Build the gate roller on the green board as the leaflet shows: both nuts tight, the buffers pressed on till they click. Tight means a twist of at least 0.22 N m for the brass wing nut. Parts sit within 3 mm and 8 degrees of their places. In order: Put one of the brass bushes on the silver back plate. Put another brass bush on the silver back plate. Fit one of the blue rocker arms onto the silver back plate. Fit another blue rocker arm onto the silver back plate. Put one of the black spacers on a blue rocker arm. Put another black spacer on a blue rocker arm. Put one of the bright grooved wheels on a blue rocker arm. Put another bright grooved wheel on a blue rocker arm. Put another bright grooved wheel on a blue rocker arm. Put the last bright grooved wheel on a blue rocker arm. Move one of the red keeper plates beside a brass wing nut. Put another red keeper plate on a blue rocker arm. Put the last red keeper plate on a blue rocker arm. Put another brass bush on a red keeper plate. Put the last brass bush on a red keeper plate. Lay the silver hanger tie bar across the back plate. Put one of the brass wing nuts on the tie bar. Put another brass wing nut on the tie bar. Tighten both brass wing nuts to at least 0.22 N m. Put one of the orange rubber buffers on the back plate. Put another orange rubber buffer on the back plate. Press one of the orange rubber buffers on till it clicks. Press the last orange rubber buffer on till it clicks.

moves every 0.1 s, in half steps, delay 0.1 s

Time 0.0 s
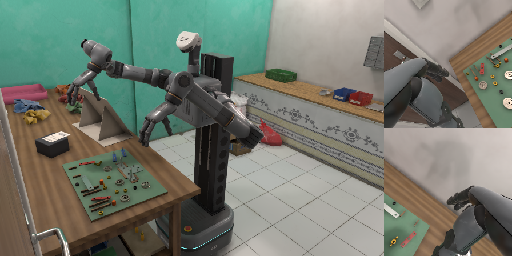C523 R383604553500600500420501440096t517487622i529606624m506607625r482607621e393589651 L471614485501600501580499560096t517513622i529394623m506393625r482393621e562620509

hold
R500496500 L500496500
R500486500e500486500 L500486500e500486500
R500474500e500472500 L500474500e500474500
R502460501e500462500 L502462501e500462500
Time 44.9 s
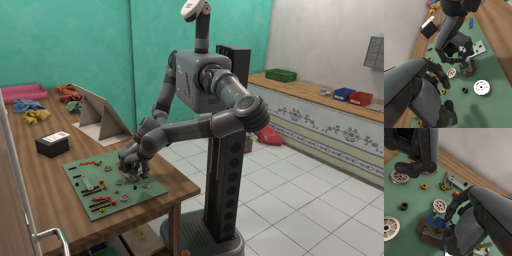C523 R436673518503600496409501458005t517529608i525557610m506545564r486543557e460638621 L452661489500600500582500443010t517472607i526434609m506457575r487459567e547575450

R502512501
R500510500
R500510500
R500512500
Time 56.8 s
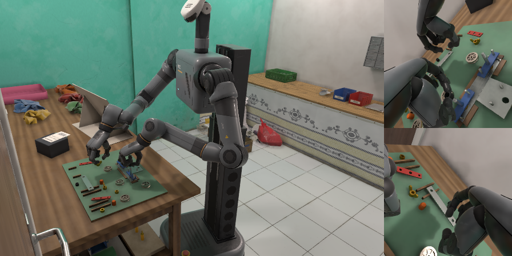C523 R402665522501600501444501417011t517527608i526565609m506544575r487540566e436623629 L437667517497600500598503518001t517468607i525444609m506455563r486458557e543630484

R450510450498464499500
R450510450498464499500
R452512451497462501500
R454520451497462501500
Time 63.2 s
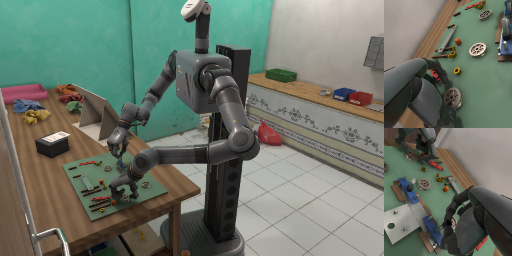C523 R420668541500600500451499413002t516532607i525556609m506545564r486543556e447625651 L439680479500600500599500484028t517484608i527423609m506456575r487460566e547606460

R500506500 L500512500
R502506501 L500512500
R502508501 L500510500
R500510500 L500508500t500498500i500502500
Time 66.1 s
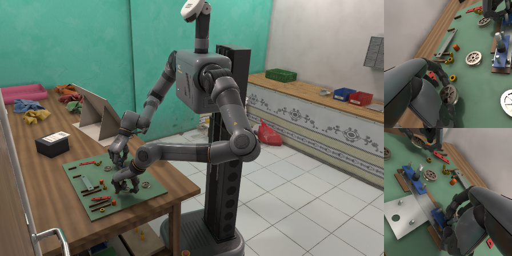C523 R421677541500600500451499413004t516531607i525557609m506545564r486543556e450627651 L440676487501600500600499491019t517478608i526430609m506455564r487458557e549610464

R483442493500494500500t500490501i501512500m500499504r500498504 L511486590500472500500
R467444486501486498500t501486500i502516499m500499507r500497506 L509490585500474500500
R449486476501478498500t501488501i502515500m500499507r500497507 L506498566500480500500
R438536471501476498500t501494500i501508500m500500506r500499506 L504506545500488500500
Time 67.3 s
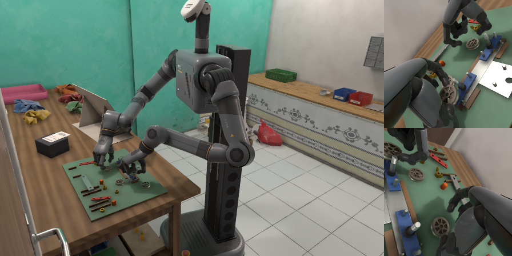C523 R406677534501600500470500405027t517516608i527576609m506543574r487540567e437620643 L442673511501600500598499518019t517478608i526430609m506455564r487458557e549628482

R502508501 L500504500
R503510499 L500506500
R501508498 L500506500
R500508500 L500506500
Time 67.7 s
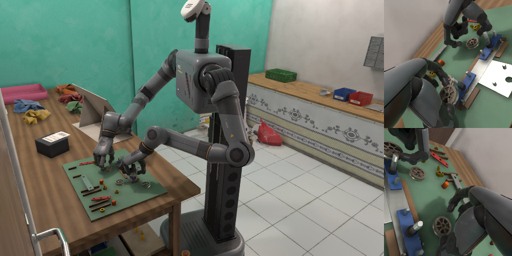C523 R406678534501600500470500405027t517516608i527576609m506543574r487540567e437621643 L442674511501600500598499518019t517478608i526430609m506455564r487458557e549628482

R500510500 L500504500
R500510500 L500504500
R502510501 L500504500
R502510501 L500506500
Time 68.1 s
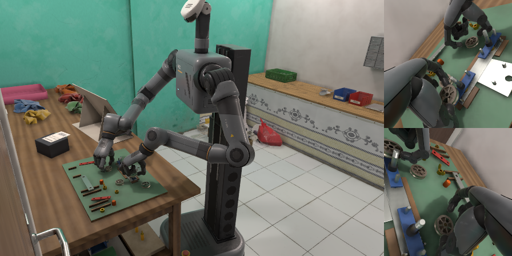C523 R406680534501600500470500405027t517516608i527576609m506543574r487540567e437621642 L442675511501600500598499518019t517478608i526430609m506455564r487458557e549628482

R500510500 L500510500
R499508502 L500512500
R499508502t500502500i500498500 L500512500
R500506500t500505500i500495500 L502508501
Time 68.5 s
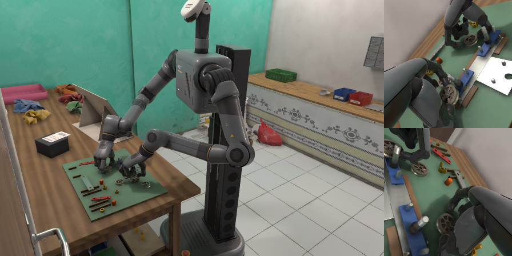C523 R406682534501600500470500405027t517516608i527576609m506543574r487540567e438622642 L442677511501600500598499518019t517478608i526430609m506455564r487458557e549628483

L502506501
Rt500504500i500495500
Rt500498500i500495500
Ri500495500
Rt500500499i500499500
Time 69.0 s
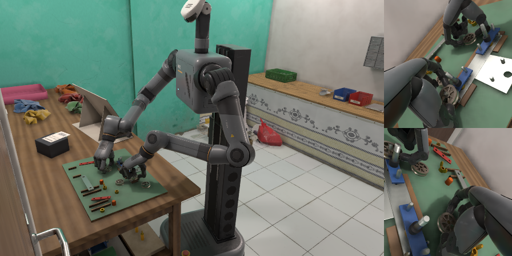C523 R406683534501600500470500405021t517520608i526571609m506543574r487540567e438622642 L442678511501600500598499518019t517478608i526430609m506455564r487458557e550628483

Rt500504499i500499499m500500498r500500498
Rt501507499i500497498m500500497r500500497
Rm500500497
Rt501506499i500494498m500500497r500500497
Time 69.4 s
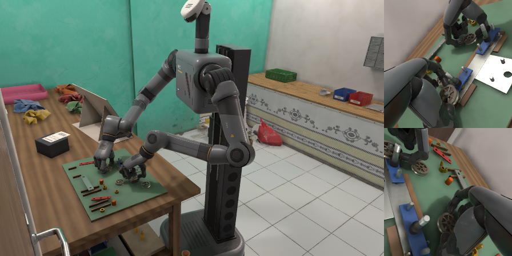C523 R406683534501600500470500405019t517521607i526570608m506544573r487540565e438622642 L442678511501600500598499518019t517478608i526430609m506455564r487458557e550628483

R500500500m500500497r500500497
Rm500500497r500500497
R500498500m500500497r500500497 Lt501496499r500499500
R503482499 L500502500t501499500i500502500
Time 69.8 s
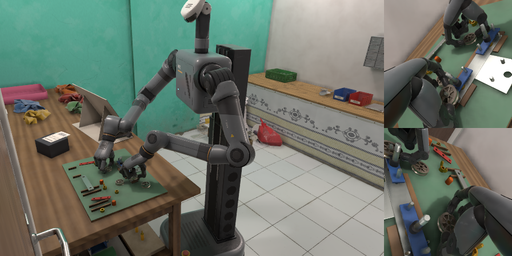C523 R406683534501600500470500405018t517522607i526569608m506544568r487540561e438622642 L442678511501600500598499518019t517478608i526430609m506455564r487458557e550628483

R509462500m500500497r500501497 Lt500501500i500499500r500501500
R523442501500508500500 Li500499500r500501500
R540430504500516500500e508498517 L502496501i500501500
R557426505500520500500m500501498r500501499 L508480497t500501500i500500499
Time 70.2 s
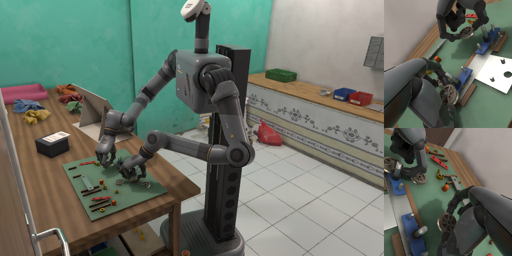C523 R410674534501600500466500406018t517522608i526570608m506544565r487541558e438621644 L442679511501600500598499518021t517480608i526429609m506455564r487458557e550628483

R566436505500520500500 L517462490500498500500t500504500i500497500e513484484
R562476503500518500500 L542468473500496500500t500505500i500494500m500501504r500501504e542470479
R549522502500516500500 L566488459500494500500m500500506r500501505e570454485
R529546499501510498500 L562514464500494500500m500500506r500500506
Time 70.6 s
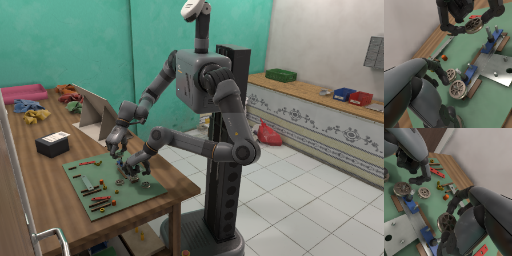C523 R422665536500600499453500411018t517522608i526570608m506545564r487542557e443624647 L449673508501600500598499520027t517484608i527425609m506456566r487459559e554625480

R511546500 L541530476t501500500m500500506r500500506
R500530500 L518526488498498499500m500501505
L504510495
Lm500500502r500500501
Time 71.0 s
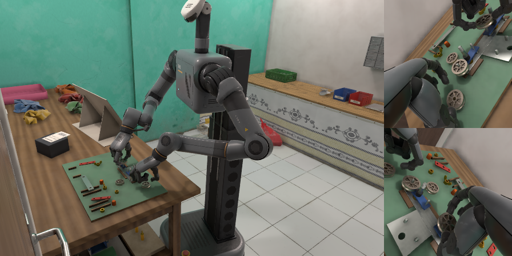C523 R424672536501600500451500413018t517522608i526570608m506545564r487542557e448627646 L456677503501600500598499522028t517484608i527423609m506456573r487459566e564619481

hold
hold
R502502501 L500504500
R499504502 L499508502
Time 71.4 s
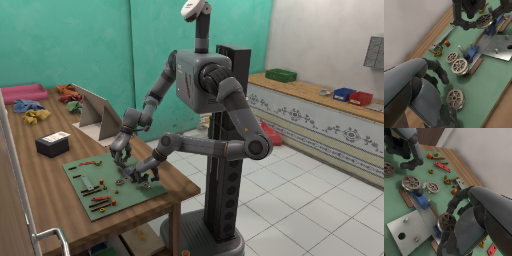C523 R425672536501600500451500413018t517522608i526570608m506545564r487542557e448627646 L456677503501600500598499522028t517484608i527423609m506456575r487459566e565619481

R500506500 L499510502
R500504500 L500512500
R502504501 L500512500
R500504500 L500512500
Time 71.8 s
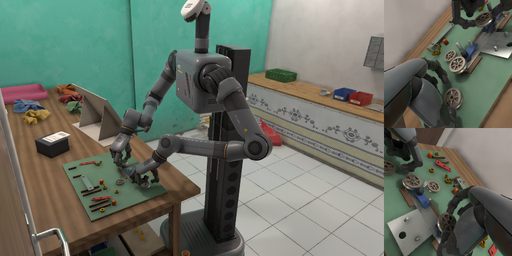C523 R425673536501600500451500413018t517522608i526570608m506545564r487542557e448628646 L456680503501600500598499522028t517484608i527423609m506456575r487459566e564619481

R500506500 L500510500
R500506500 L500510500
R500508500 L502512501
R500510500 L502512501t500498500i500502500
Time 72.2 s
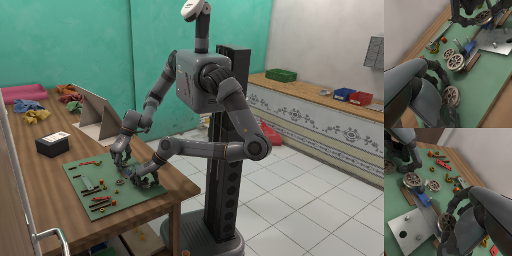C523 R425675536501600500451500413018t517522608i526570608m506545564r487542557e448628646 L456682503501600500598499522028t517484608i527423609m506456575r487459566e564620482

R502510501 Lt500495500i500505500
R502510501 Lt500495500
R500508500 Lt500496500i500505500
R498506499 Lt500502500i500505500
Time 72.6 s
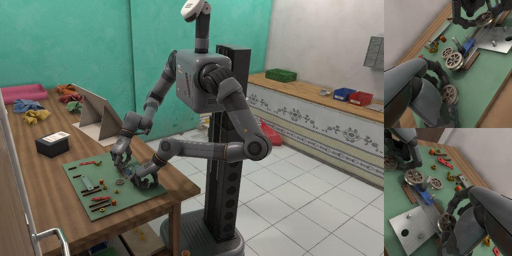C523 R425677536501600500451500413018t517522608i526570608m506545564r487542557e449628646 L456683503501600500598499522022t517480608i526427609m506456575r487459566e564620483

Li500505500
L500502500t500501500i500501500
R500500500 Lt500497499i500502499m500500499r500500499
Lt500495499i500503498m500500497r500500497
Lt500495499i499505498
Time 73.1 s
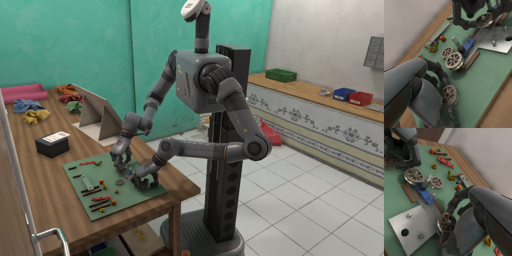C523 R425678536501600500451500413018t517522608i526570608m506545564r487542557e449628646 L456683503501600500598499522021t517481608i526430609m506456574r487459566e564620483

Lt500495499i499506498m500500497r500500497
Lt500494499m500500497r500500497
Lm500500497
Rt500504499i499495499r500501500 L498498499t501495499m500500497r500500497
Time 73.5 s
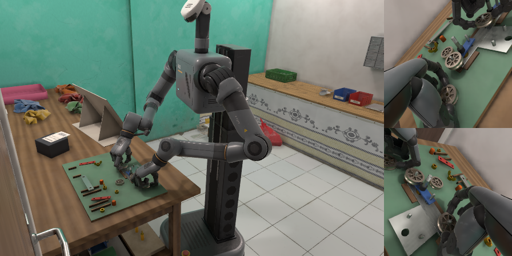C523 R425678536501600500451500413018t517522608i526570608m506545564r487542557e449628646 L457683503501600500598499522019t517479607i526431608m506456570r487459562e564620483

R500500500t500502500i500498500 L497484501i499506498m500500497
R500502500t500499500i500501500r500499500 L493464506m500500497r500499497
Rr500499500 L479448519
R499496502i500499500 L461438533500502500500m500500497r500499498
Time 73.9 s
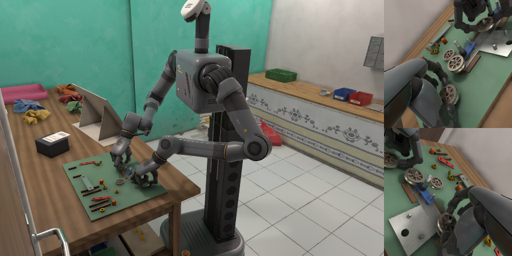C523 R425678536501600500451500413019t517522608i526571609m506545564r486542557e449628646 L456680504501600500597499522018t517478608i526431608m506456567r487459559e564620482

R493478506500498500500i500500499 L448440545500504500500e433532495
R484456513501494503500t500496500i500503500 L441446551501504498500
R466440527502486501500t500494500i500506500m500499504r500499504 L437452555501504498500
R452434540500480500500t500496500m500499507r500499505 L437460555
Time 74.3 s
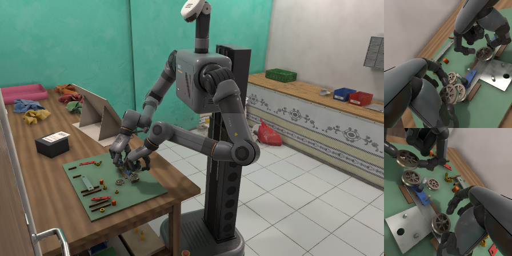C523 R423673537500600500453500412021t517520608i526572608m506545564r487542557e447627647 L445667512501600500598499520018t517478608i526431608m506456564r487458557e551626481

R452440540498480499500m500499507r500498506 L448496545500502500500
R462456532500484500500m500500506r500499506 L464536532499504502500
R480476515500490500500m500500504 L484554517
R494490504m500500503 L496548505502500501500
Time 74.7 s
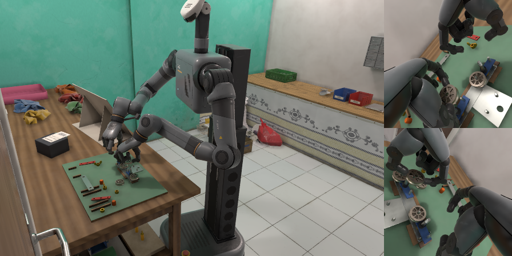C523 R413662545500600500465500406027t517516608i527577609m506543572r487540564e439616655 L434666522501600500598499518018t517478608i526431608m506456564r487458557e537633486

L501528498
Rr500500501
R500500500
hold
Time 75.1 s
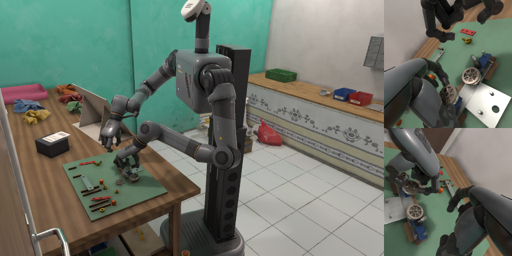C523 R413660545500600500467500406027t517516608i527577609m506543574r487540566e439615656 L433673522501600500598499518018t517478608i526431608m506456564r487458557e537633487

hold
L503502499
L503504499
L502506501
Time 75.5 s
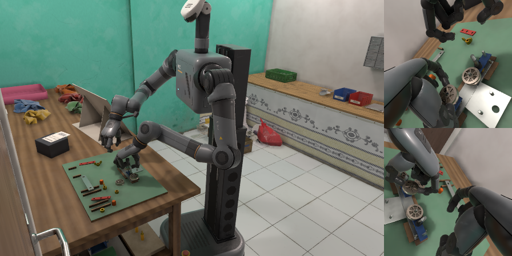C523 R413660545500600500466500406027t517516608i527577609m506543574r487540567e439615656 L434673522501600500598499518018t517478608i526431608m506456564r487458557e537633487

L500506500
L500504500
L500504500
L500504500
